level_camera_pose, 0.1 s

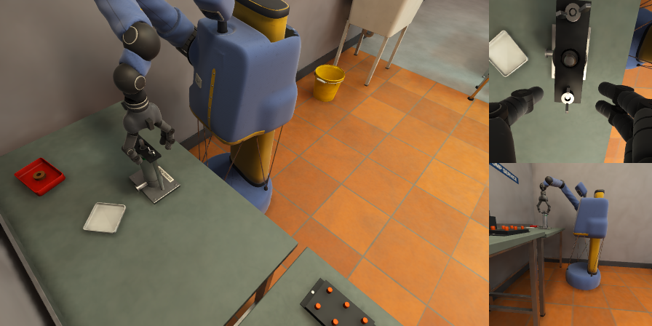R -274 676 632, 0 100 0, 69 -1 72, 80, tips 0 -52 178, 15 51 178, -15 51 178. Base. Camera 1697, 3 76 65, 100 -4 0
R432669408500600500569499572080t500500500i500500500m500500500 B500500500

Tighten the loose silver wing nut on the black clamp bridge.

R434667411500600501569499572081t500500499
